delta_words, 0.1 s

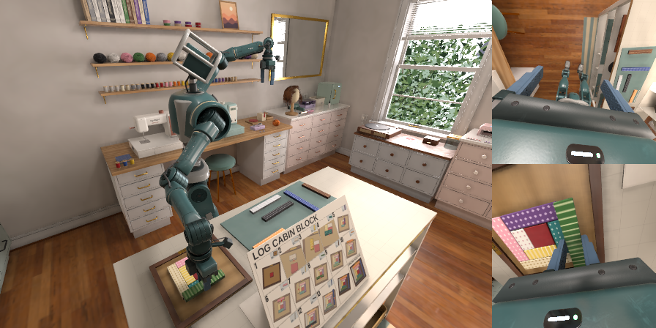R -134 650 467, -1 100 1, 61 1 -79, 29. L 130 170 1475, 0 100 0, 41 0 -91, 110. Base. Camera 1555, 0 45 89, 100 0 0

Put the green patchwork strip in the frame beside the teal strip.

R right 1 down 12 near 2 tipaway 0 close 6 L right 0 B500500500
